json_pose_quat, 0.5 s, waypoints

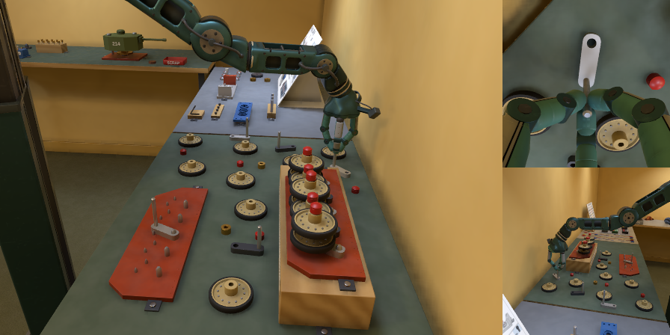R 656 -172 71, 0 0 -100, -99 13 0, 4, tips 0 -9 152, 9 5 152, -10 6 152. Base. Camera 56 -965 500, 36 81 -46, 92 -39 2
{"arm": {"position": [0.656, -0.172, 0.071], "rotation": [0.001, 0.659, -0.752, -0.002], "gripper": 0.004, "thumb": [0.000, -0.009, 0.152], "index": [0.009, 0.005, 0.152], "middle": [-0.010, 0.006, 0.152]}, "base": [0.000, 0.000, 0.000]}

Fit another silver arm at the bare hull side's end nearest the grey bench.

{"arm": {"position": [0.656, -0.172, 0.081], "gripper": 0.000, "thumb": [0.000, -0.001, 0.148], "index": [0.000, 0.000, 0.147], "middle": [0.000, 0.000, 0.146]}}
